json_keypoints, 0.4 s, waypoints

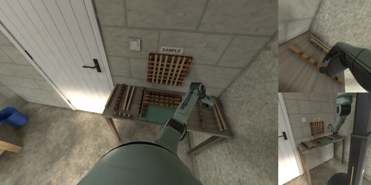R 599 -502 64, 0 -3 -100, -14 -99 3, 7, tips 20 37 149, 21 75 150, 8 53 90, -13 48 80. Base. Head 1 49. Camera 108 1 796, 65 1 -76, 2 -100 0
{"arm": {"points": [599.6, -498.7, 184.1, 601.0, -488.8, 63.7, 597.1, -515.8, 64.6], "thumb": [20.1, 37.5, 149.0], "index": [20.8, 74.9, 150.4], "middle": [8.2, 52.8, 89.8], "ring": [-13.3, 48.4, 79.6]}, "base": [0.0, 0.0, 0.000], "head": [0.022, 0.856]}

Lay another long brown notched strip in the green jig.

{"arm": {"points": [598.2, -503.7, 171.3, 599.9, -494.7, 50.9, 595.1, -521.8, 51.9], "thumb": [20.4, 37.2, 149.0], "index": [20.2, 75.3, 150.3], "middle": [7.8, 52.8, 89.5], "ring": [-13.3, 48.4, 79.5]}, "base": [0.0, 0.0, -0.001], "head": [0.022, 0.875]}
